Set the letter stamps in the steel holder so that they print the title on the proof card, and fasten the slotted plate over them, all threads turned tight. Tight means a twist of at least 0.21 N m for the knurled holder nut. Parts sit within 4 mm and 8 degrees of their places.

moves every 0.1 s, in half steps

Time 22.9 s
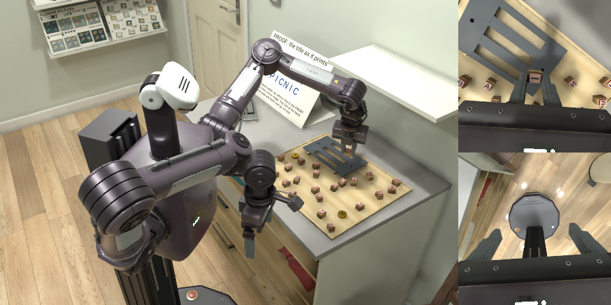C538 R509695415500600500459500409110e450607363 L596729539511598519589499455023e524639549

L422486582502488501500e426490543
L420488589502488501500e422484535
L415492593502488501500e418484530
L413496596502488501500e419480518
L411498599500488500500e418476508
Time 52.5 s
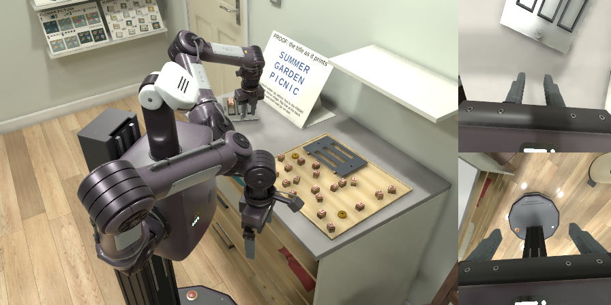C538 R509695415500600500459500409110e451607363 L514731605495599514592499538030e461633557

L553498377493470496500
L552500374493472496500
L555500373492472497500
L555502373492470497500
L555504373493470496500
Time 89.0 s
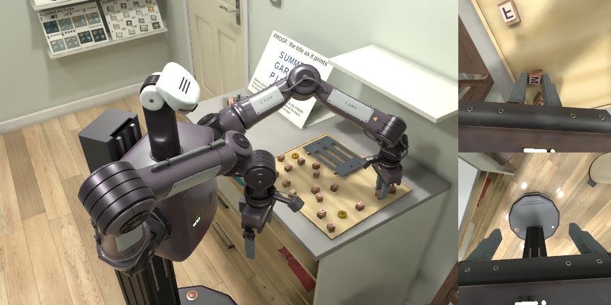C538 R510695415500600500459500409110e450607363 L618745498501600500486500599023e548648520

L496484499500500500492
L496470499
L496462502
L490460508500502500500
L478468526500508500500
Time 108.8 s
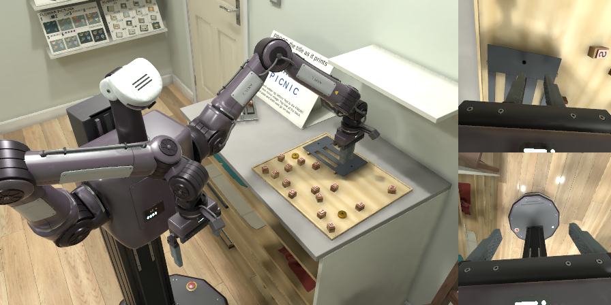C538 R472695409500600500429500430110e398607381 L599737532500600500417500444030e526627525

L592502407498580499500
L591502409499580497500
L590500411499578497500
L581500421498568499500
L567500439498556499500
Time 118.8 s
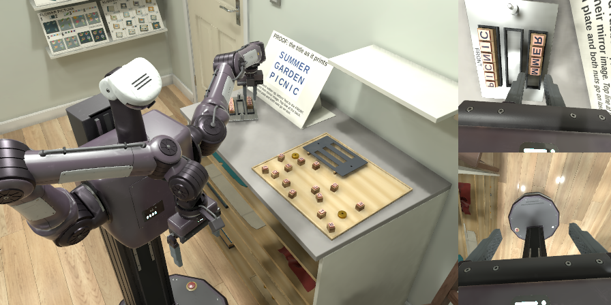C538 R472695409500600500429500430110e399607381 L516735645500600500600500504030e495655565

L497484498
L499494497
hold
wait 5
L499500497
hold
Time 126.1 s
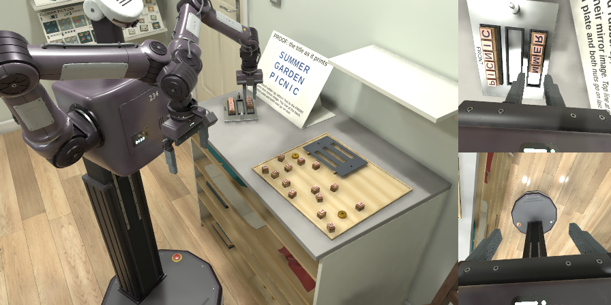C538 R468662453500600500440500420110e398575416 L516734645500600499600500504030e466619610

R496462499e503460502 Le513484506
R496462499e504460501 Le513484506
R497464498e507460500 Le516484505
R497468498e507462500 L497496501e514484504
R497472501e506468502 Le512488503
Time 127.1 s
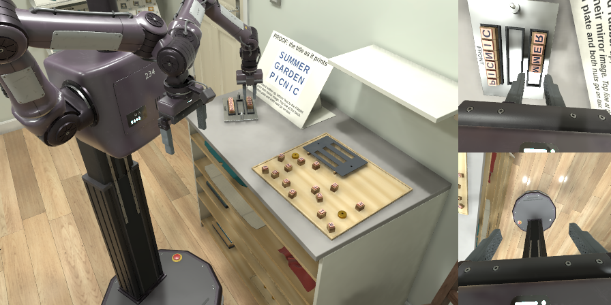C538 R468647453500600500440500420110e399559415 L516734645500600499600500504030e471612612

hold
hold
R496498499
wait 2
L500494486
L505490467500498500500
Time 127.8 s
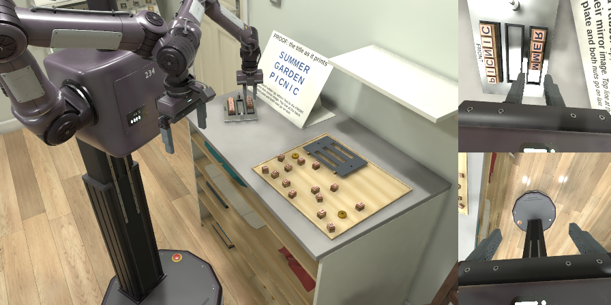C538 R468646453500600500440500420110e399558415 L517733643500600499600500504030e471611612

L509486439500494500500
L513486411500492500500
L520486386500490500500
L523484374500490500500
L524486370500490500500e503510502
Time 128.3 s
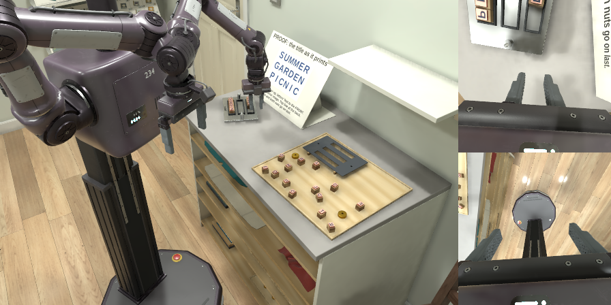C538 R468646453500600500440500420110e399558415 L522730614500600500599500513030e468608612

L524488370500490500500e512520503
L525490368500490500500
L524494370500490500500
L524498370498490499500
L524500370498488499500
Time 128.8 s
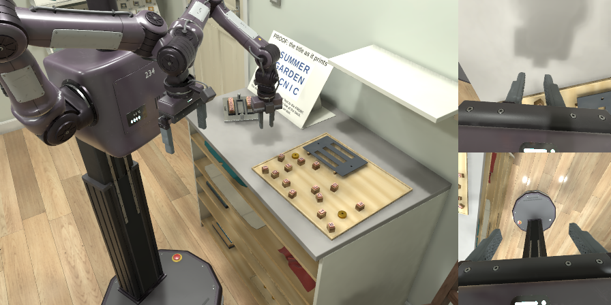C538 R468646453500600500440500420110e399558415 L530728577501600500597499523030e477614611

L524502370500488500500
L525506368500490500500
L523514367499490502500
L524522370500490500500
L523524371500490500500
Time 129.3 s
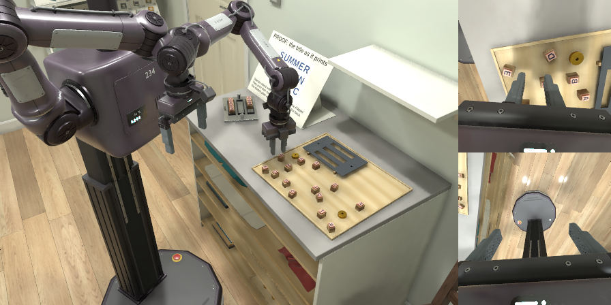C538 R468646453500600500440500420110e399558415 L537733540500600500595500532030e504625599

L522522376500490500500
L518522392500490500500
L513522415498492499500e553524430
L506516447
L503508473
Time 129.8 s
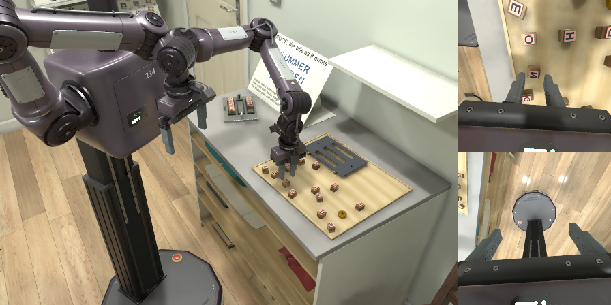C538 R468646453500600500440500420110e399558415 L541739517500600500592500539030e522634580

L498502492
L498498499500498500500
L498498499
hold
hold
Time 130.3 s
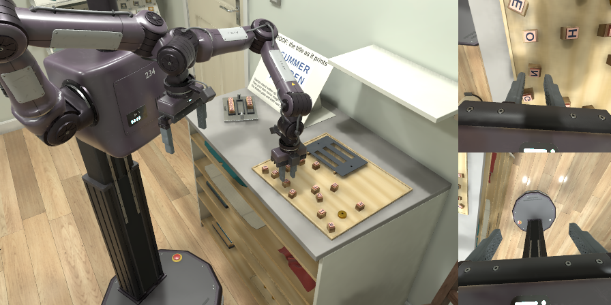C538 R468646453500600500440500420110e399558415 L542739516500600500592500539030e522635579

L496504499501502498500
L496512499
L497518501498502499500
L497520501
L497518501
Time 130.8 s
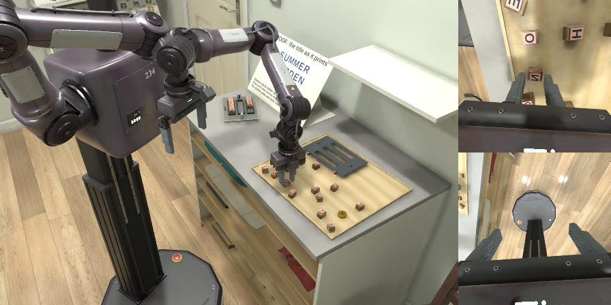C538 R468646453500600500440500420110e399558415 L541743516500600500592500538030e523636578

L498514499
hold
hold
L497498501500500500487
hold
hold
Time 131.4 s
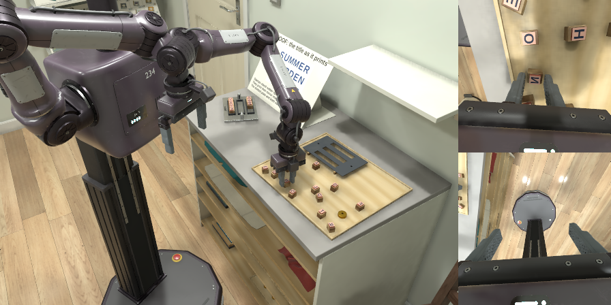C538 R468646453500600500440500420110e399558415 L541745516500600500592500538030e523637577

hold
L498498499
hold
L498498499501500498492
hold
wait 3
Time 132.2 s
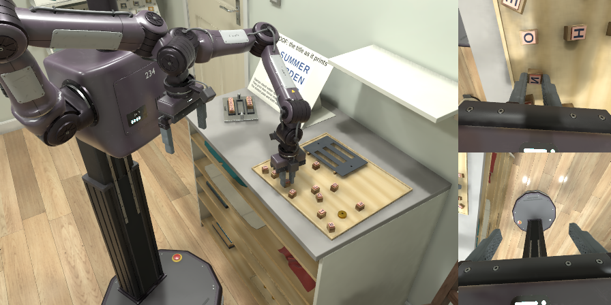C538 R468646453500600500440500420110e399558415 L542745516501600500593499538023e523637577

L496498502
hold
hold
hold
L497484501
L497470501
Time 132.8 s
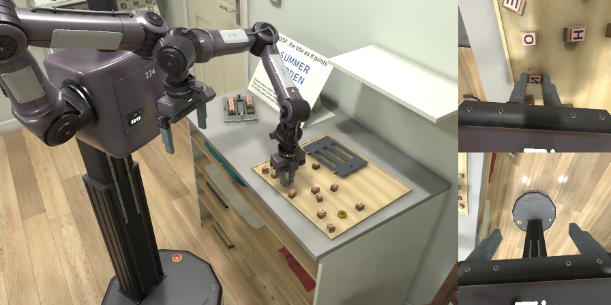C538 R468646453500600500440500420110e399558415 L541744517501600500592499538023e523636578

L496462502
L494458508
L489464531500502500500
L483472558500504500500
L475476589500506500500
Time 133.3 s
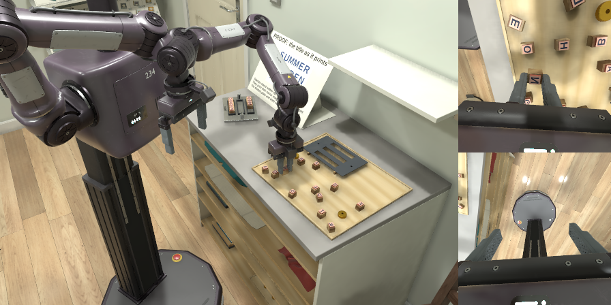C538 R468646453500600500440500420110e399558415 L540734524501600500593499537023e517632586

L468478613500508500500
L465478623500510500500
L462478626499510502500
L464480627500508500500e395462558
L464484627502508501500e396466544
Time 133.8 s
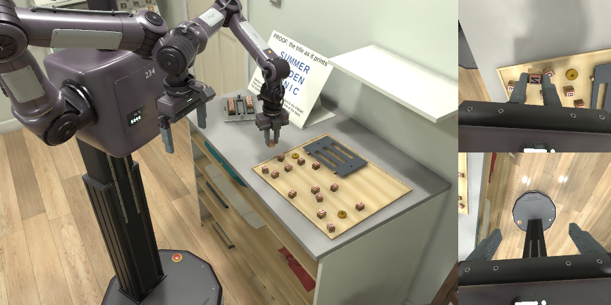C538 R468646453500600500440500420110e399558415 L531729558501600500596499529023e491620607

L464492627502510501500e405466531
L463498629500510500500
L465498630500508500500
L465498630500508500500
L466498628501510498500e450476500
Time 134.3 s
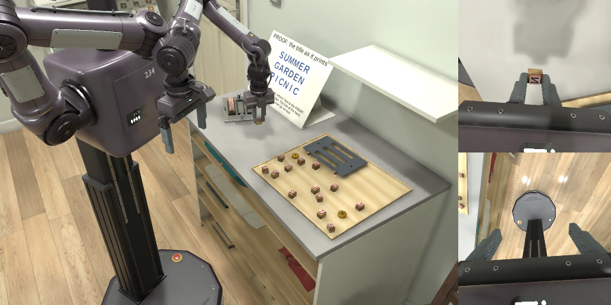C538 R468646453500600500440500420110e399558415 L521728594500600499598500520023e468609612

L466500628501510498500e461480498
L464504627500510500500e478486497
L464506627500510500500e491494499
L465508630503508499500e504502501
L466512628503508499500e513510502
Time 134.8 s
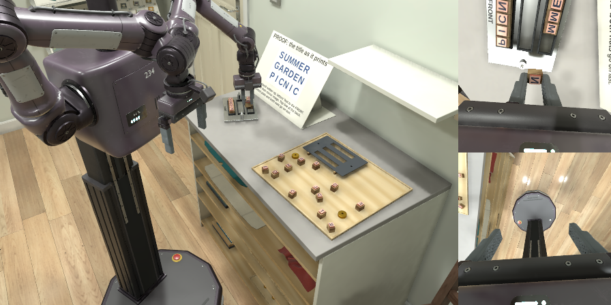C538 R468646453500600500440500420110e399558415 L512730631500600500599500511023e462606612

L467512619501508498500
L469510609500508500500
L475508584502506501500
L485508555503504499500
L491504528
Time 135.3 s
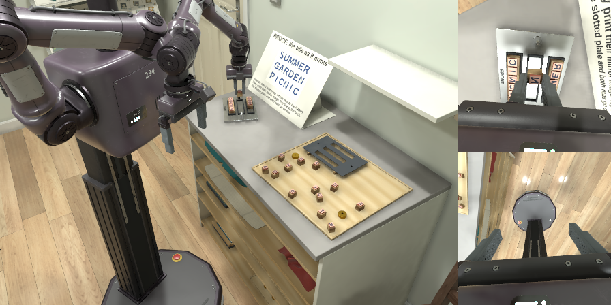C538 R468646453500600500440500420110e399559415 L506733657500600500600500504023e468612613

L494500508
hold
hold
hold
L498504499498502499500
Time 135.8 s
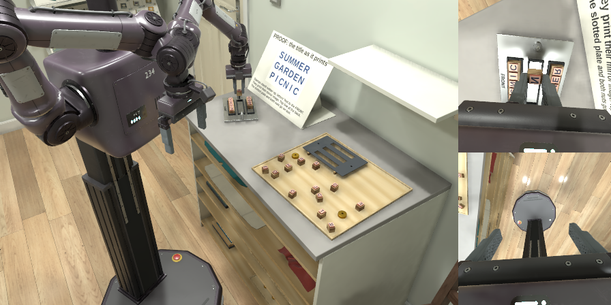C538 R468646453500600500440500420110e399558415 L505733658500600501600500504023e468612613

L498510499
L501518498
L501526498
L498528499
L497526498500502500500
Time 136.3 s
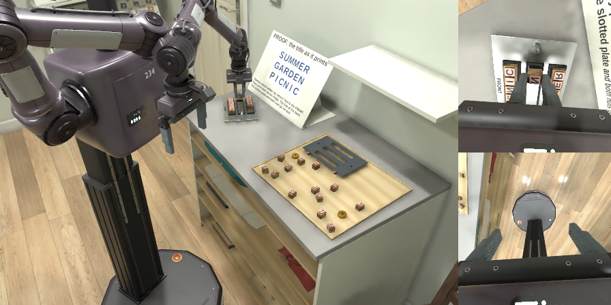C538 R468646453500600500440500420110e399559415 L506740658501600500600499503023e470617613

L496520499
L497514501500500500500
L497508501
L497504501
L498502499
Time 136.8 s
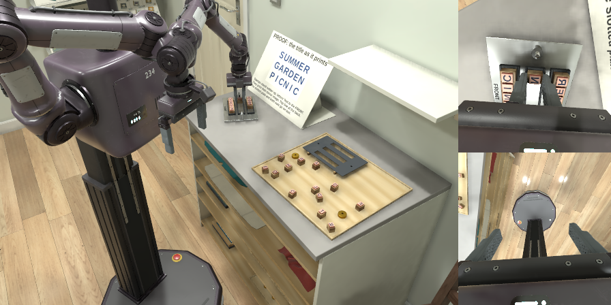C538 R468646453500600500440500420110e399558415 L506744659500600499600500503023e472620613

hold
hold
hold
L498502499500500500510
L498502499500500500507
hold
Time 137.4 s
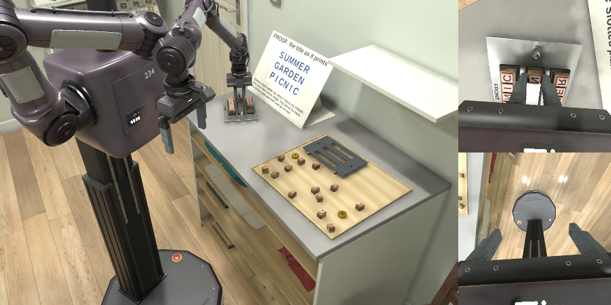C538 R468646453500600500440500420110e399558415 L506744659500600500600500503025e472620613

hold
hold
hold
L496488499
L497478498
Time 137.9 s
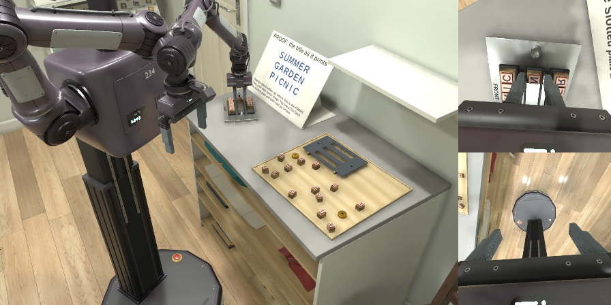C538 R468646453500600500440500420110e399559415 L506743659500600500600500503030e472620613

L498470496
L499464494
L505466477498506499500
L514476454498514499500
L525484426500520500500e492476497
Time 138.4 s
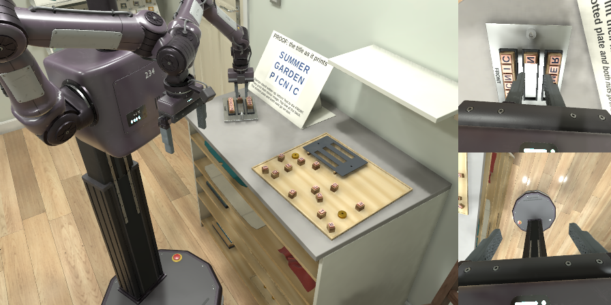C538 R468646453500600500440500420110e399558415 L508735651500600499600499496030e469612612

L536486399500526500500
L541486383500530500500
L543486377500532500500
L545486374500534500500
L547490375500534500500e524502497
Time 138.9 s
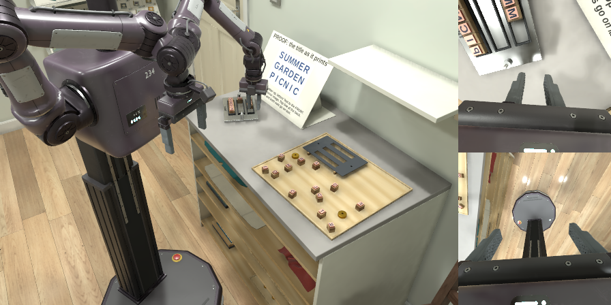C538 R468646453500600500440500420110e399558415 L521731618500600500594500466030e470605611

L544494376500534500500e530512498
L544496376498534499500e544520495
L545498374498532499500e552524494
L545498374500532500500e563530489
L547498375500534500500e568538485
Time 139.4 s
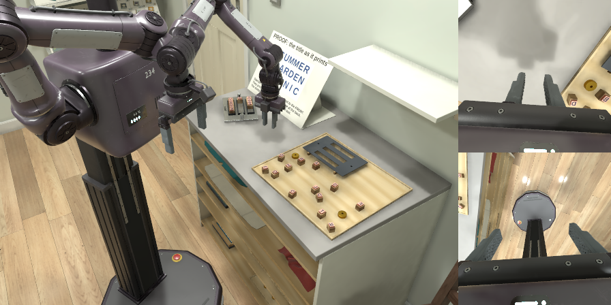C538 R468646453500600500440500420110e399558415 L534731583500600500578500437030e483610609

L545498377500534500500e571546480
L545498374500534500500
L544498376500532500500
L544498376500532500500
L544500376500534500500
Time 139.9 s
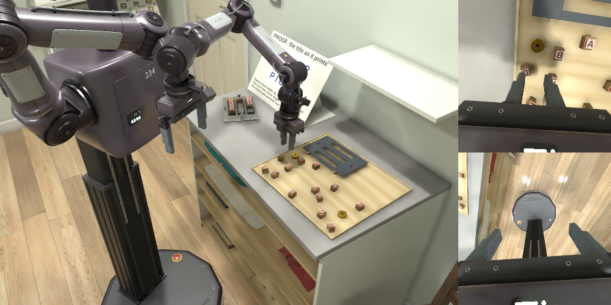C538 R468646453500600500440500420110e399558415 L547731547500600500554500416030e504624600

L544506376500534500500
L544512376501532498500
L544514376499534497500
L544514376498534499500e564542392
L540516385500530500500e553528394
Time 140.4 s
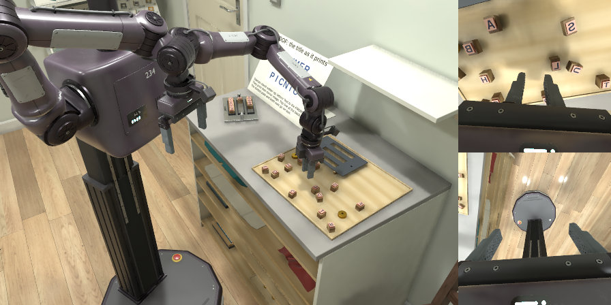C538 R468646453500600500440500420110e399558415 L560735513500600500524500403030e524638575

L536514399501526498500e540524399
L525512426501520498500
L514510454498512499500
L505506477498506499500
hold
